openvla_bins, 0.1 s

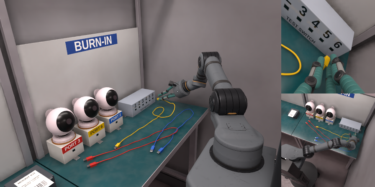R 135 26 1395, -68 32 66, -42 -91 0, 17. Base. Camera 593, -5 -93 -36

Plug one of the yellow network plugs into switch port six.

126 128 130 128 128 128 17 128 128 128
